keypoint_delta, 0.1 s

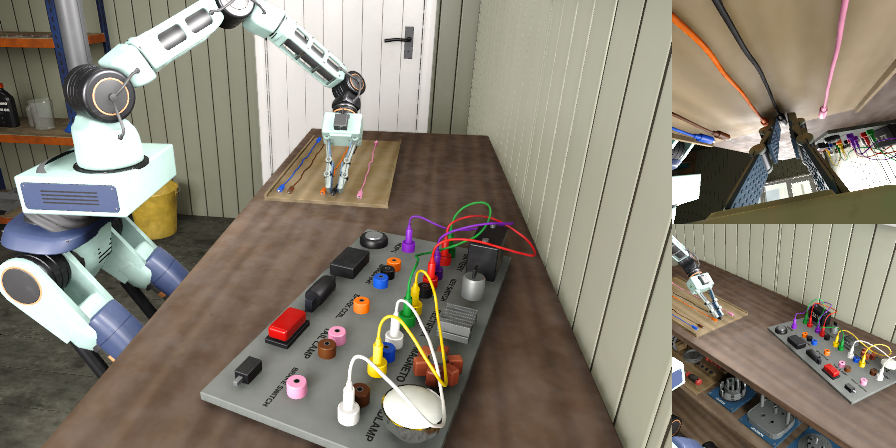R 0 414 1177, -12 68 -72, 99 1 -16, 15. Base. Camera 446, 0 40 91, 100 0 0

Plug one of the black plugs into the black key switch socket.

R500502500515500498485500502 B500500500
